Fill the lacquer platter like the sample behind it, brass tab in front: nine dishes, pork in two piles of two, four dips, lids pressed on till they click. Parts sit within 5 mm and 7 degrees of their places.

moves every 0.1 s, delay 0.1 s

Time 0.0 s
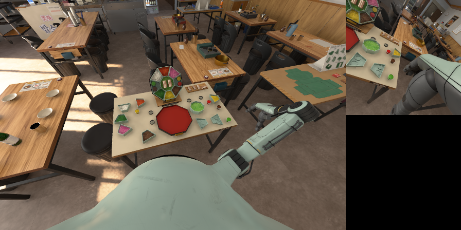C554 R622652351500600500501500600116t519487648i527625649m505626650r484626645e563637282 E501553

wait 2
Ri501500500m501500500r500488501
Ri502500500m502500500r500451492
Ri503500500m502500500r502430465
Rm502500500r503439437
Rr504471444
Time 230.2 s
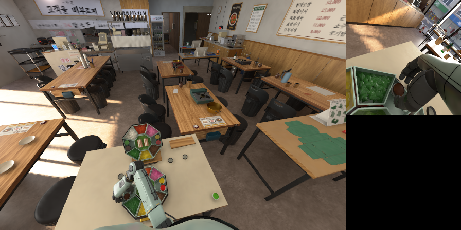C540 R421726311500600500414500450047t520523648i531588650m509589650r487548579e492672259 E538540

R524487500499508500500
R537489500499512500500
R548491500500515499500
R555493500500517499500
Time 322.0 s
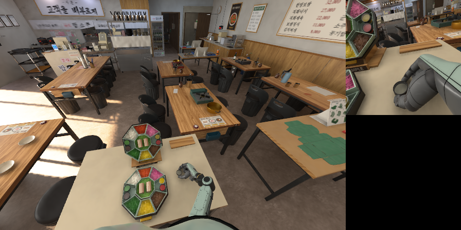C540 R512741353429570506509500600026t520525648i520585650m508553580r486550571e512674250 E538540

Rt500498500i500501500
Rt499496500i499503500
Rt499492500i499509500m500499503r500499502
Rt499488500i500513499m500499506r500499505
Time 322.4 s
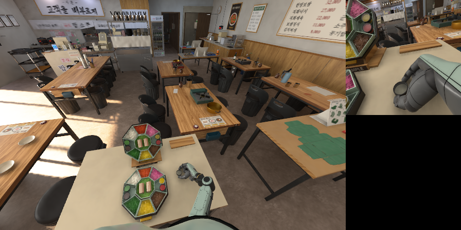C540 R512741353429570506509500600030t520522648i519588650m508553580r486550572e512674250 E538540

Rt499488500i500513499m500500507r500499506
Rm500500506r500500505
Rt499495500i500499500r500500504
Ri500496501m500500502
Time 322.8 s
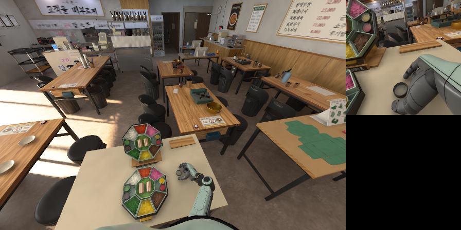C540 R512741353429570506509500600046t520511648i519599649m508552588r486549579e512674250 E538540

Rt499499500m500500501
Rt499500500
Rt500504500
Ri500498499
R500500500t500507500i500494499m500500498r500500497
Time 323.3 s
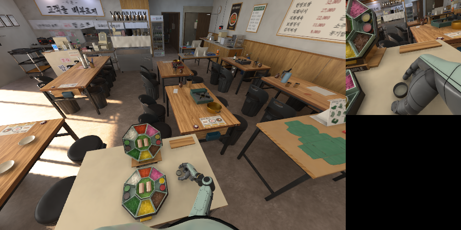C540 R512741353429570506509500600042t520513648i520595650m508552589r486549580e512674250 E538540

R500496500t500506500m500500496
R500490500t500506500r500500496
R500484500t500501500i500504500m500500503r500500502
R500480500i500504501
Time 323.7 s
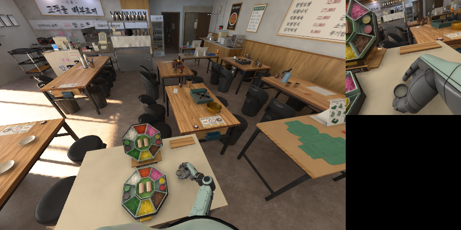C540 R512737353429571506509500600035t520518648i519592649m508552586r486549576e511675248 E538540

R500486500
Rt500499500
hold
hold
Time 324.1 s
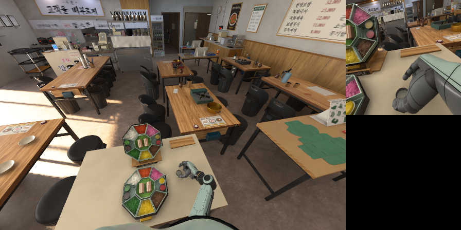C540 R512734353429571506509500600038t520517648i519595650m508552590r486549579e511675248 E538540

hold
R501500500
R501491501
R500478501
R500473500
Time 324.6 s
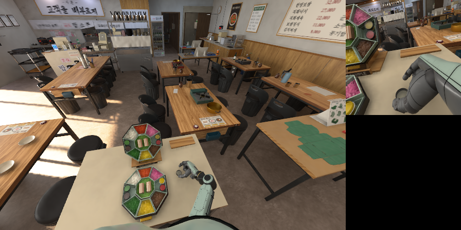C540 R513729353429571506509500600038t520517649i519595650m508552590r486549579e511675247 E538540

R500476499
R500485500
hold
hold
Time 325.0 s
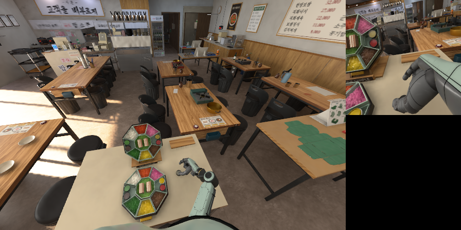C540 R513722353430571506509500600038t520517649i519595650m508552590r486549579e510675246 E538540

R500500500
hold
Rt500498500i501503500m500500501
Rt499491501i503508501m499502517
Rt500485502i506520501m498516542
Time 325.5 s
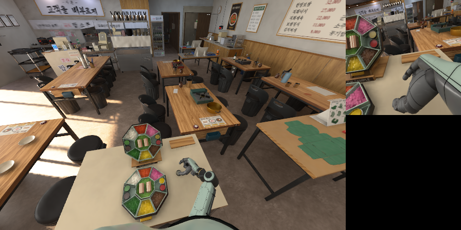C540 R513722353429570506509500600040t520516649i520597650m508552591r486549579e510675246 E538540

Rt500477500i506526499m499553555
Rt501483499i506517499m501569541
Rt500489499i506507499m502557518
Rt500492498i504503499
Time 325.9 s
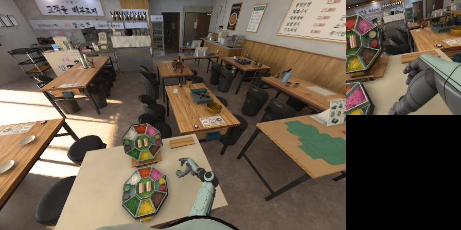C540 R513722353429570506509500600104t520493649i527622650m507609650r486549579e510675246 E538540

hold
Ri501503499m500502499
Rt500504501i501501500
R499499500500502498500t500508501i501498499m500497499
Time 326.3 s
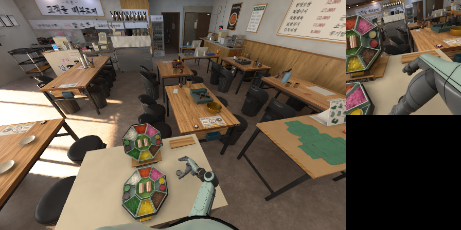C540 R513722353429570506509500600116t520487648i530622650m508625650r486549579e510675246 E538540

R499497499499506495500t500511501i500493500m500493500
R498497498498511492500t500511500i500491499m500490500
R497499498498514490500t500511500i500490500m500489501
R496499498497516488500t500511500i500490500m500489500
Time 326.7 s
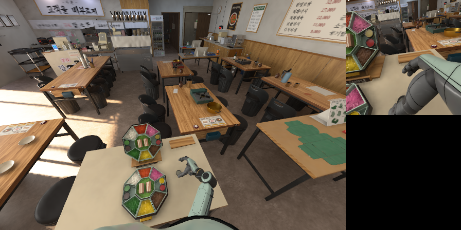C540 R512722353439578514523501597093t520502649i531612650m508615650r486549579e505675238 E538540

R496499498497517488500t499511500i500490500m500489500
R496499499497516489500t500511500i500489500m500489500
R497499499496515489500t500504500i500489500m500489500
R497499500495515490500t500503500i500495500m500490500
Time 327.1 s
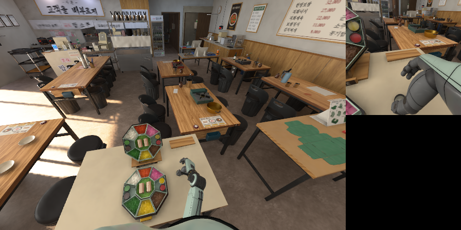C540 R512722353458588522546500589068t520514649i531599650m508601650r486549579e503675229 E538540

R497500500494514490500t500502500i500496500m500495500
R497500500493515490500t500503500m500497500
R496500501492517490500t500499500i500499500
R496500501490518490500t500503500i500498500m500497500r500500499
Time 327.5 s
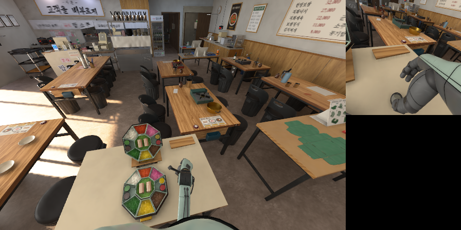C540 R511722353474594521563500577061t520516649i531595650m508596650r486549579e505675230 E538540

R497500502488520489500t500502500i500499500m500499500r500500501
R497500502488521490500t500504500i500498500m500499500r501500500
R497501502488519492500t500501500i500501500m500501500r500500501
R498501501489515494500
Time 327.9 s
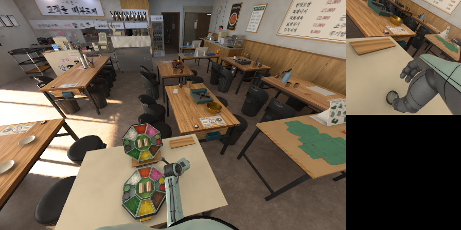C540 R510722353494599510584500555057t520518649i531594650m508594650r487549580e505675244 E538540

R499501501491510496500i500501500
R499501501494506498500
R500500500
hold
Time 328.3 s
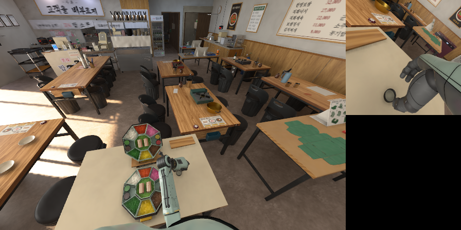C540 R510722353500600501591500542058t520518649i531595650m508595650r486549580e503674252 E538540

hold
hold
R499508501
R497516501499500499500
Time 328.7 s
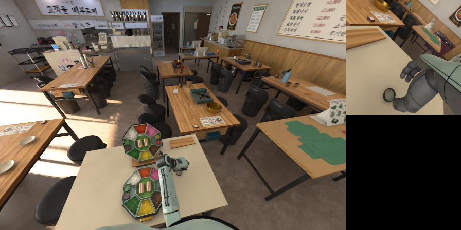C540 R510723353500600500591500542058t520518649i531595650m508595650r486549580e503674252 E538540

R498522500
R499524500
R500524500
R501522500t500502500i500498500m500498500
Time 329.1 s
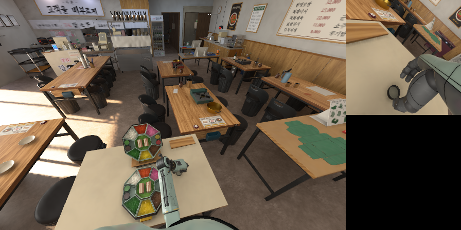C540 R510734353501600499591500543058t520518649i531595650m508595650r486549580e502674252 E538540

R501518500t500505500i500495500m500495500
R500514500t500509500i500492500m500491500
R500510500t500511500i500490500m500490500
R500506499t500500499i500499500m500499500
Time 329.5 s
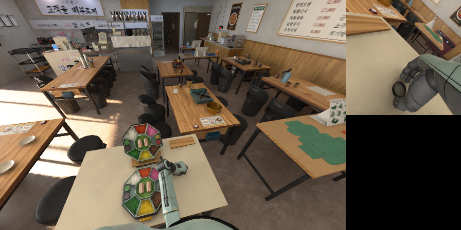C540 R510740353501600499591500542046t520524649i531589650m508588650r486549580e502674253 E538540

Rt500504499i500497499m500498499r500500498
Rt500507499i500497500m500497499r500500496
R500501500t500508499i500495499m500495499
Rr500500496
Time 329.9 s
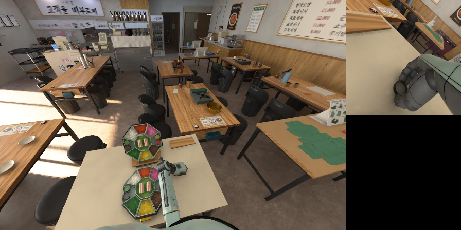C540 R510741353500600499591500542038t520528648i531585650m508585649r486549577e502674253 E538540

Rt500506499i499496499m500496499r500500497
Rr500500497
Rr500501497
Rr500501497
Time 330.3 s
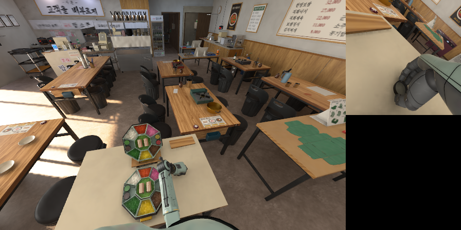C540 R510741353500600499591500542037t519528648i530584649m508584649r486549573e502674253 E538540

R500500500
R500497500t501507499i500497500r500501497
R500492500
R500484500
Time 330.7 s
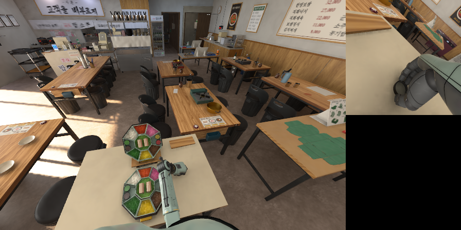C540 R510739353500600499590500543037t520528648i531584650m508584649r486551569e502674252 E538540

R500478500r500501498
R500474500
R500471500
R500474500500500500500
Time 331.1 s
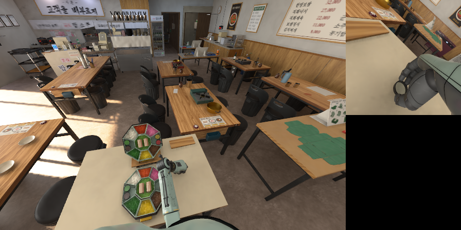C540 R510730353500600500591500543037t520528648i531584650m508584649r486551567e503674252 E538540

R499480500
R492488496
R483494491500499500500
R474497485500498500500
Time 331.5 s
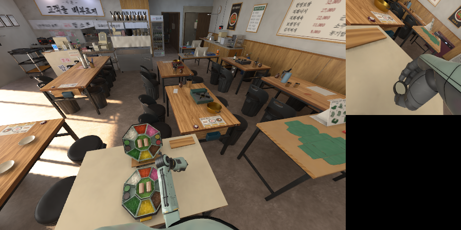C540 R506722351500600500590500543037t520528648i531584650m508584649r486551567e502674251 E538540

R466497481500497500500
R461499477499496500500
R459500476499496501500
R463502479499497501500
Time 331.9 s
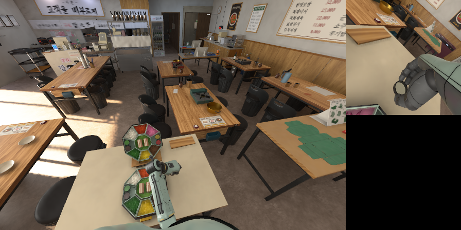C540 R492721343501600500588499547037t520528648i531584650m508584649r486551567e502675246 E538540

R469503483499498501500
R478502488499498501500
R486502492
R492501496
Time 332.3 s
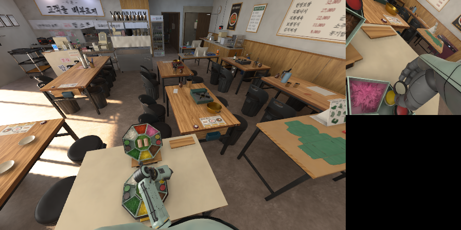C540 R480722336501600500587499550037t520528648i531584650m508584649r486551567e501675245 E538540

R497501498
R499500500
R499500500
hold
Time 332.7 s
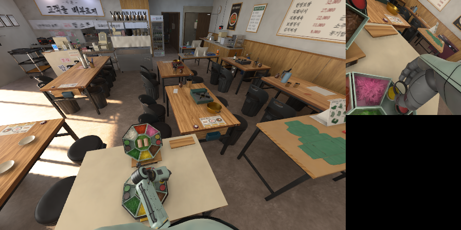C540 R478722335500600500587500550037t520528648i531584650m508584649r486551567e501675245 E538540

hold
hold
R499508500
R497515500501500500500
R498515499
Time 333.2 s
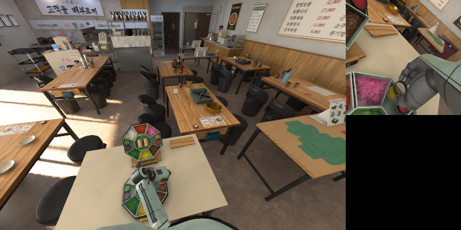C540 R478726335500600500587500550037t520528648i531584650m508584649r486551567e501675245 E538540

R500512499
R500509500
R500507500
R500505500
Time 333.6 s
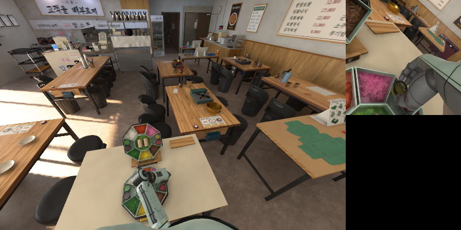C540 R477730335500600500587500550037t520528648i531584650m508584649r486551567e501675245 E538540

R500503500t500505499m500498500
Rt500502500i500499500m500499500
Rt500499500i500501500m500501500
hold
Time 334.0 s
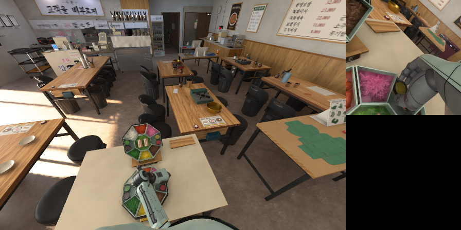C540 R477731335500600500587500550038t520528649i531584650m508584650r486551567e501675245 E538540

Rt500499500i500501500m500501500
Rt500499500i500501500m500501500
Rt500497500i500503500m500503500
Rt500496500i500504500m500504500
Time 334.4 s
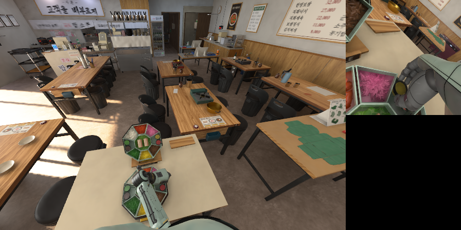C540 R477731335500600500587500550041t520526649i531586650m508586650r486551567e501675245 E538540

Rt500496500i500504500r500498504
Rm500502500r500497507
Rm500501500r500497508
Rm500501500r500499507
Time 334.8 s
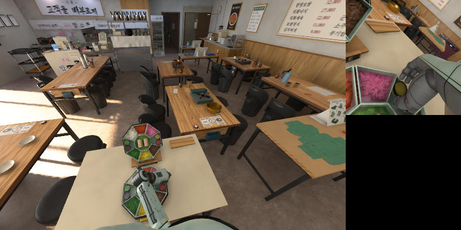C540 R477731335500600500587500550049t519522649i531590650m508590650r486548574e501675245 E538540

Rr500500505
Rr500500504
hold
hold
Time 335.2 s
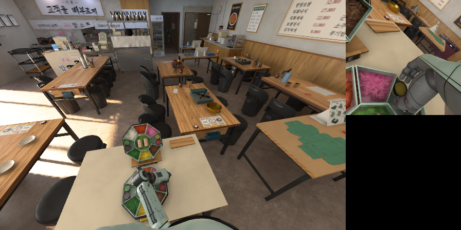C540 R477731335500600500587500550050t519522649i531590650m508590650r486548579e501675245 E538540

R500495500
R501491500
R502491501
R504493502
